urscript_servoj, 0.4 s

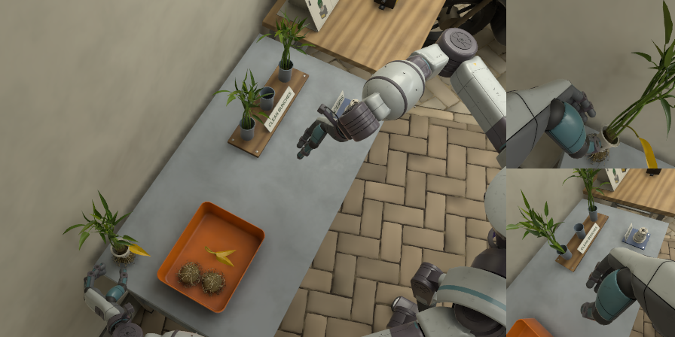R joints 120 38 -80 119 -110 94 -17, 699 -3 263, 28 61 -74, 34 -79 -52, 32, tips 21 32 153, 30 84 154, 6 84 155. L joints 86 49 -39 38 118 -44 3, 972 612 115, 42 -77 -48, -88 -47 0, 42, tips 21 -27 153, 33 -89 154, 9 -90 154. Torso joints 402. Base. Camera 426 688 1598, 24 -37 -90, -82 -57 2
servoj([2.0893, 0.6576, -1.3949, 2.0769, -1.9259, 1.6322, -0.3008]) # right
rq_move(186) # right
set_thumb([0.021, 0.032, 0.153]) # right
set_index([0.030, 0.084, 0.154]) # right
set_middle([0.006, 0.084, 0.155]) # right
servoj([1.5066, 0.8578, -0.6821, 0.6688, 2.0544, -0.7725, 0.0466]) # left
rq_move(166) # left
set_thumb([0.021, -0.027, 0.153]) # left
set_index([0.033, -0.089, 0.154]) # left
set_middle([0.009, -0.090, 0.154]) # left
set_torso([0.402])
set_base([0.000, 0.000, 0.0000])

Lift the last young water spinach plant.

servoj([2.0898, 0.6569, -1.3949, 2.0778, -1.9259, 1.6331, -0.2997]) # right
rq_move(187) # right
set_thumb([0.022, 0.031, 0.153]) # right
set_middle([0.005, 0.084, 0.154]) # right
servoj([1.5266, 0.8095, -0.7085, 0.6949, 1.9957, -0.7177, 0.1154]) # left
set_base([0.000, 0.000, -0.0003])
